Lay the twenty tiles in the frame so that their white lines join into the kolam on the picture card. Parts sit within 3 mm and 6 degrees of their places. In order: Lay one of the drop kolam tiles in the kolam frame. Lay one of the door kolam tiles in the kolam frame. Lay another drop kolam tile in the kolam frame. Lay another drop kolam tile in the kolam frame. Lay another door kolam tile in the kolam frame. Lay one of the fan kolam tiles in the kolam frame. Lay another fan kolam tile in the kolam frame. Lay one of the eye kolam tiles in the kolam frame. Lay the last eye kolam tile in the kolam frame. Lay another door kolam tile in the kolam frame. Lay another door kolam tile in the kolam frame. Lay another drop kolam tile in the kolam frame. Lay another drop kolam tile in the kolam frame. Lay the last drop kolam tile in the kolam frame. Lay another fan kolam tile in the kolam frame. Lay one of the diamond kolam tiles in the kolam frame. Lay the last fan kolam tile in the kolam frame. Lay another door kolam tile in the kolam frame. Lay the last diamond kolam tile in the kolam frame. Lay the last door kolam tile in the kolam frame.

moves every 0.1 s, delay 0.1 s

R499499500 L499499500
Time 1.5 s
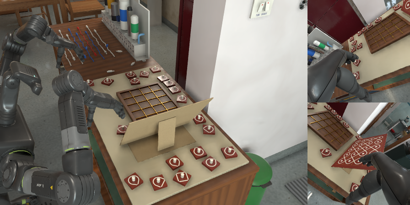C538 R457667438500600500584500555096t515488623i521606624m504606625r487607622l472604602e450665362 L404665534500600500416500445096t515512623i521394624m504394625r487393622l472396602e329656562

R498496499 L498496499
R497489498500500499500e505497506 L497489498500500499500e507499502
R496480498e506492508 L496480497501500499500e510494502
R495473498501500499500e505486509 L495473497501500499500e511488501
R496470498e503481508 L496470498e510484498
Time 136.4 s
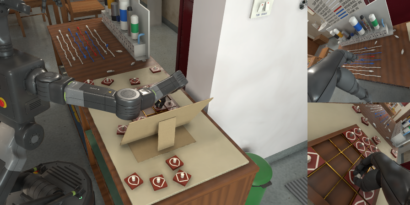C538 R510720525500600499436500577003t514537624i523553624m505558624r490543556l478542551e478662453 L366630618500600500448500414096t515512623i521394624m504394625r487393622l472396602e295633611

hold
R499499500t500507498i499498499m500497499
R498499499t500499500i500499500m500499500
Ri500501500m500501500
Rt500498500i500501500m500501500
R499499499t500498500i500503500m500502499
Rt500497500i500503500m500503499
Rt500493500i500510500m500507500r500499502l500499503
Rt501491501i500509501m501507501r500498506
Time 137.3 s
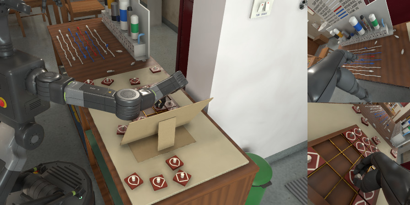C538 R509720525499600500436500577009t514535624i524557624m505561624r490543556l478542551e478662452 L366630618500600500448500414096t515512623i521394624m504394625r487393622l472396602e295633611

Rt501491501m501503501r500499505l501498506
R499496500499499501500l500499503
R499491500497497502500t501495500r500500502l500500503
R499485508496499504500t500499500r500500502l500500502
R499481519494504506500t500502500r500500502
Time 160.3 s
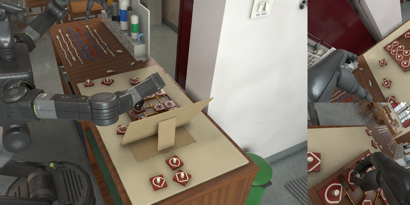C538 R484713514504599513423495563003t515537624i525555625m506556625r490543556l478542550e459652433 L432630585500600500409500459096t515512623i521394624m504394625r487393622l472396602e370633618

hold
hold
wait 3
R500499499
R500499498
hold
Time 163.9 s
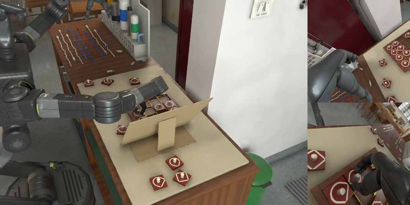C538 R484720513498600503422496563026t515525624i524566625m506567625r490541561l479540555e461656440 L432630585500600500409500459096t515512623i521394624m504394625r487393622l472396602e370633618

R499491499500504501500t500503500r500500502l500500502
R500484498499508502500t500505500r500500502
R502476494499511504500r500500502
R505468487499514505500r500500502l500500502
R508463478499516505500r500499501e494492474
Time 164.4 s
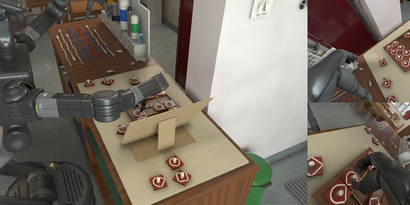C538 R484713512494600503430494571024t515527625i524566626m506566626r490541565l478540558e460653438 L432630585500600500409500459096t515512623i521394624m504394625r487393622l472396602e370633618

R511458469500517504500r500499501l501500501
R513455463501518504500
R515454459501518503500
R515454458501518502500e485484466
R515454458502518501500e484483468
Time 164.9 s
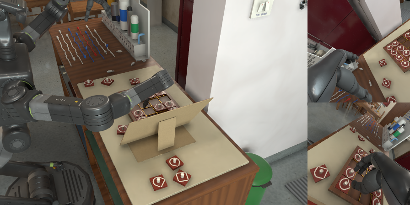C538 R490693496489599506453490588024t515527625i524566626m506566626r490540566l479540559e456648422 L432630585500600500409500459096t515512623i521394624m504394625r487393622l472396602e370633619

R515456457502518501500
R515457456502518500500
R515459454501518500500
R515460453501518499500
R514462452501518499500e483490479
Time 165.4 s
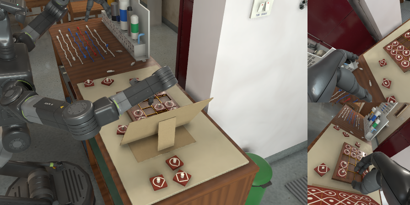C538 R498672475491599512482486597024t515527625i524566626m506566626r490540566l479540559e448642407 L432630585500600500409500459096t515512623i521394624m504394625r487393622l472396602e370633619

R514465450500519499500
R514469447500519499500
R515478445499518499500
R514489444499518499500
R514507447498518500500
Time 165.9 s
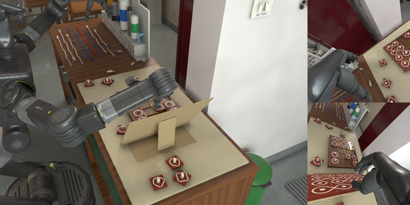C538 R506659450497599515512486598023t515527625i524566626m506566626r490540566l479540559e440639397 L432630585500600500409500459096t515512623i521394624m504394625r487393622l472396602e370633618

R513525453498518500500e485512481
R513543466498518501500e487516482
R513552480498518502500e489517485
R513558493497518503500e493517490
R513558501496515503500
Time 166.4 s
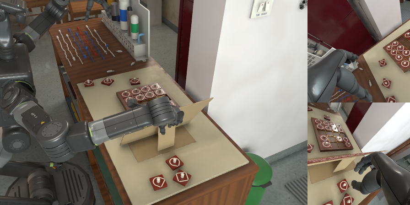C538 R514676432499599513541489590023t515527625i524566626m506566626r490540566l479540559e434646389 L432630584500600500409500459096t515512623i521394624m504394625r487393622l472396602e370633619

R514559507495507503500
R515557511494499503500
R515551513494491500500
R512544512495486497500
R509535510496484496500
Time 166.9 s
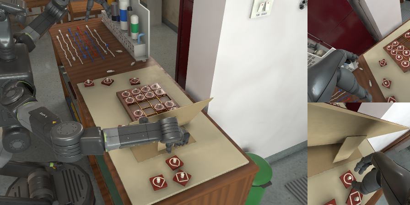C538 R521703436495600504544499590023t515527625i524566626m506566626r490540566l479540559e439651393 L433630585500600500409500459096t515512623i521394624m504394625r487393622l472396602e370633619

R506527507497486496500e514507518
R503517505498490497500
R501510503499494498500
hold
hold
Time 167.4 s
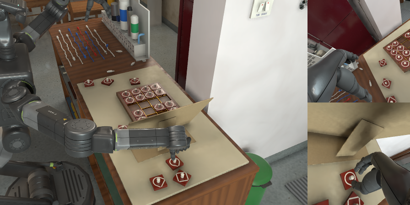C538 R524714438499600500527500596023t515527625i524566626m506566626r490540566l479540559e446654401 L432630585500600500409500459096t515512623i521394624m504394625r487393622l472396602e370633619

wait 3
R499498501
hold
hold
R498498501
hold
R498498501500500499500
R499499500
R500504501
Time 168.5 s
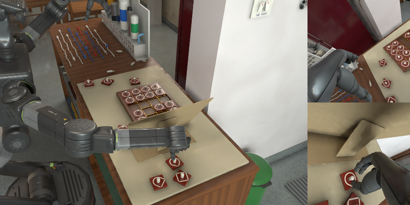C538 R524714439500600500527500596023t515527625i524566626m506566626r490540566l479540559e446654401 L432630585500600500409500459096t515512623i521394624m504394625r487393622l472396602e370633619

R501509501t500502500i500499500m500499500
R501514502t500506499i499497499m500497499r500500499
R501515502t500503500i500497500m500497500r499500500
R500513501t500503499m500498499r499500500
R499509500t500507498i500496499m500496499r500500498l500500498
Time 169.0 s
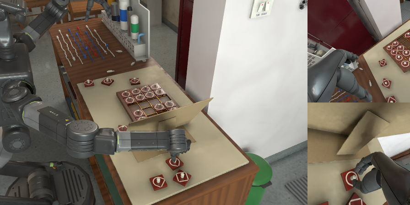C538 R525719439500600500527500596017t516531624i523563625m506564625r490540566l479540559e447657402 L432630585500600500409500459096t515512623i521394624m504394625r487393622l472396602e370633619

R498504500t499504500i500496500m500495500r501500500l500499500
R498503501t499501501i500496500
R499502501t500500502i500497501m500496501
R499502501t500503500i500495500m500495500
Rt500505500i500494500m500495500
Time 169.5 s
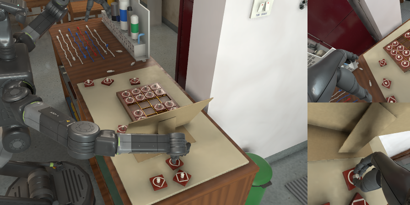C538 R525722439500600500527500596009t515534625i524559626m506559625r491540566l479539559e447658403 L432630585500600500409500459096t515512623i521394624m504394625r487393622l472396602e370633619

Rt500505499i499498499m500499499
Rt501511497i499496498m500497498r499500498l500501499
Rt502518493i498493496m500494496r500500497l501500497
Rt502518493i498491496m499492496l501501497
R499496500i498490497m499491496r500500497
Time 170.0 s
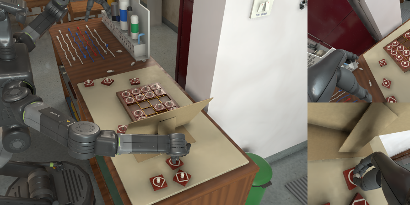C538 R525723439500600500527500596004t515537624i524557625m507557625r490540564l479539557e447659403 L432630585500600500409500459096t515512623i521394624m504394625r487393622l472396602e370633619

R498494500501499498500i498490497r500500497l501500498
R498488500501497495500i498489496l500500498
R497482500502495492500r500500497l500500498
R497473500503494488500e487492483
R496466499504495485500m500494497r500501497l500501498e483491478
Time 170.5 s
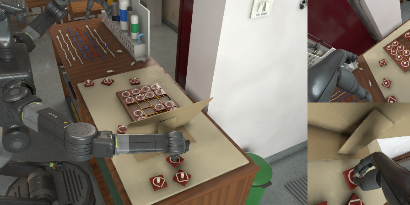C538 R525718439507600502523496597002t515538624i525557626m506554625r491540560l479540554e445658400 L432630585500600500409500459096t515512623i521394624m504394625r487393622l472396602e370633619

R496458497504499483500e476489473
R497452494502504482500e471493471
R498447492500510484500i496489496r499501499l500501499e471494473
R498443492499514487500e474495477
R498440492497517490500e480494485
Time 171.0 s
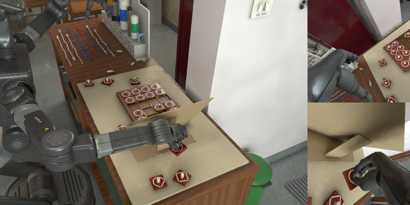C538 R525697436534594504525487596002t515538624i524557626m506555625r490541557l479541552e433654387 L432630584500600500409500459096t515512623i521394624m504394625r487393622l472396602e370633619

R497438493496519492500i497488495r500501499l500501499e486493491
R496438495495520494500e493490496
R494438497495520496500e499487501
R491439502495520498500e504481506
R487441509495521499500
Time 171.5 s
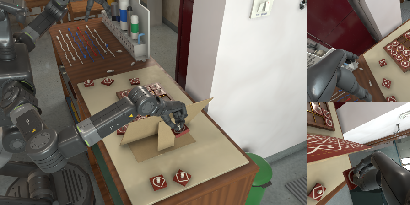C538 R524668433542589485552489585003t515538624i524558626m506554624r490542556l478542551e427650383 L432630585500600500409500459096t515512623i521394624m504394625r487393622l472396602e370633619

R481448521494520500500
R476456534494520501500
R476472546495520502500
R479486555496521503500
R485500558497520504500e524466542
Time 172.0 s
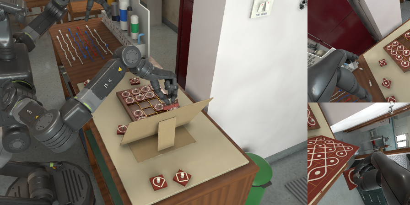C538 R514648446533588465577496563003t515538624i524558626m506554624r490542556l478542551e433637390 L432630585500600500409500459096t515512623i521394624m504394625r487393622l472396602e370633619

R491507560498520505500e526467551
R498512560498520505500e527471559
R503518559499520505500e528479565
R508526555500520505500e526489565
R509531551502519505500i498487495m500495498r500501500e523498563
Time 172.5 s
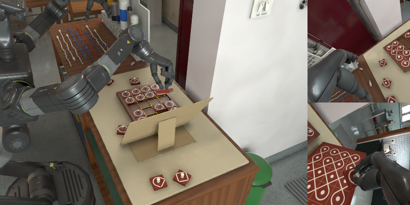C538 R512654473512588454594505534003t515538624i524558626m506554624r490542556l478542551e445623415 L432630585500600500409500459096t515512623i521394624m504394625r487393622l472396602e370633618

R510537546503519506500e520506560
R509541541504519505500
R507545536506520505500
R505548533507519504500
R503550530509519502500
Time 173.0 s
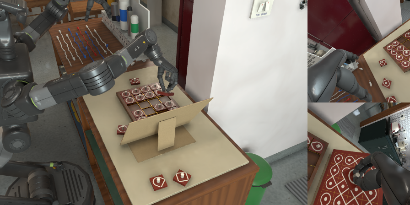C538 R515674494489591460599513503002t515538624i525557626m506555625r490543556l478542551e454627443 L432630585500600500409500459096t515512623i521394624m504394625r487393622l472396602e370633618

R501551528511518501500
R500550525512518499500e507527519
R499548523513517498500e506525515
R498543518513516496500e504520506
R497538514514516494500
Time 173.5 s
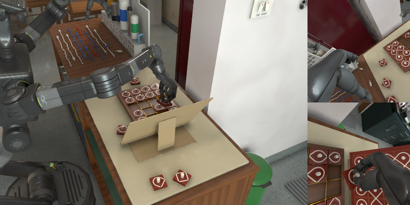C538 R515698508480596481596516476002t515538624i525557626m506555625r490543556l478542551e458640455 L432630585500600500409500459096t515512623i521394624m504394625r487393622l472396602e370633618

R497532509513514493500
R498526505511512494500
R498519502508508495500
R498512500505506496500
R499506499t501515495i496486495
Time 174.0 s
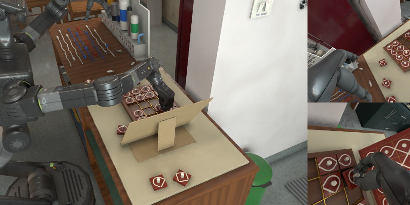C538 R515712513487599502591513460002t515538624i525557626m506555625r490543556l478542551e460647453 L432630585500600500409500459096t515512623i521394624m504394625r487393622l472396602e370633619

hold
hold
hold
hold
hold
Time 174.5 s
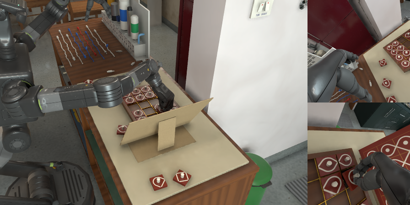C538 R515713513489599504590512459003t514538624i524556626m506555625r490543556l478542551e460648452 L432630585500600500409500459096t515512623i521394624m504394625r487393622l472396602e370633619

R499499499
Rt503516494
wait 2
R499500499500507497500
R499502500500512495500
R498505501500511495500
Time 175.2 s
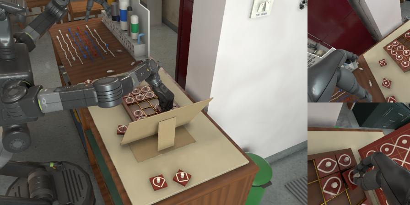C538 R515714512491600504588510454003t514538624i524556626m506555625r490543556l478542551e460648452 L432630585500600500409500459096t515512623i521394624m504394625r487393622l472396602e370633618

R499507500
R499508499
R500507498
R503504498
R505502497t504516495i497486494
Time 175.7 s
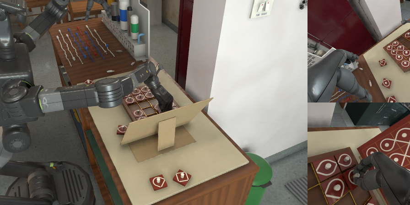C538 R515717513494600505585507448003t514538624i524556626m506555625r490543556l478542551e460650454 L432630585500600500409500459096t515512623i521394624m504394625r487393622l472396602e370633618

R503502498499500497500
R500503499498500494500e500498504
R497505500497500491500
R497505500497500491500t504518494i496489495m501497499
R498504500498500494500
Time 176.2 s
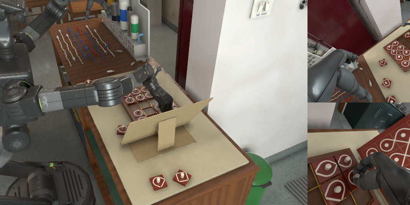C538 R516719513502600502586499448003t514536625i525554625m506554624r490543556l478542551e460650455 L432630585500600500409500459096t515512623i521394624m504394625r487393622l472396602e370633618

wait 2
R499500499t503514495i498491496m500498499
R498500500t501505499i499497499m500499500
Rt500499500i500501500m500501500
Rt500498500m500501500
Rt500498500i500501500m500502500
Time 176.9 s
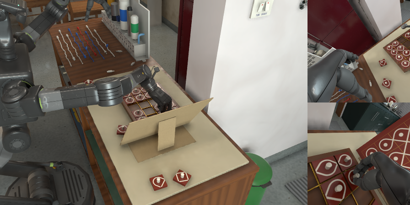C538 R515720513506600500585495448006t514536625i524558626m506555625r490543556l478542551e460650455 L432630585500600500409500459096t515512623i521394624m504394625r487393622l472396602e370633618

Rt500497500i500501500m500503500
Rt500494500i500505499m500507500r500499501l500499501
R499499500t501490500i500509499m500511500r500498504l500500503
R499498499t501490500i500507500l500499504
R499496499t501491500i500503500m500504500r500499507l501498506
R498490499500501500500
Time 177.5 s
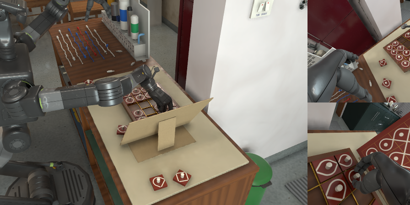C538 R515720513506600501586496448023t515528624i524566625m506566625r490541559l478542554e460650455 L432630585500600500409500459096t515512623i521394624m504394625r487393622l472396602e370633618

R495483497t500501500i500499500r500500504l500499502
R483478491500502501500t500504500r500500502l500500502
R469477483r500500502e498482478
R457482478500502501500e497482471
R451489474500502502500l501499501e496485469
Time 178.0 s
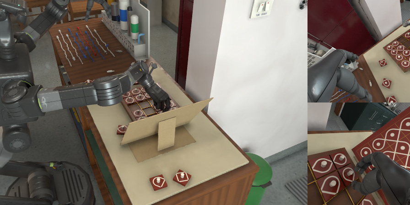C538 R510713510505600501584496447024t515527624i524566625m506566625r490541565l478540559e460646450 L432630585500600500409500459096t515512623i521394624m504394625r487393622l472396602e370633618

R447496473
R448497473499502502500
R448500474499502502500
R448502474499502502500e496499477
R449505474500502502500e496500479
